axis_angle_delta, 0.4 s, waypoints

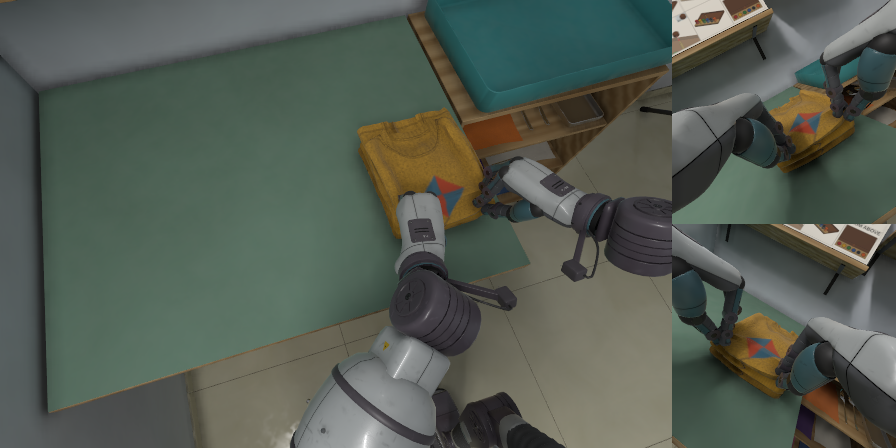R 452 -136 72, 28 19 -94, 94 14 30, 0, tips 20 45 154, 29 63 155, 6 67 153. L 452 4 72, 27 -21 -94, -93 20 -31, 0, tips 19 -52 153, 34 -55 153, 6 -66 154. Base. Camera 259 241 721, 35 -15 -93, -34 -94 2

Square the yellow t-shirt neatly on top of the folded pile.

right position: -0.2 0.1 0.0; thumb: 0.4 3.0 -1.1; index: -0.1 -2.0 -0.8; middle: 0.1 -0.6 -0.3
left position: -0.3 0.0 0.0; thumb: 0.5 -2.7 -1.1; index: -0.5 1.0 -0.5; middle: 0.0 0.8 -0.3
base: 0.0 0.0 0.0
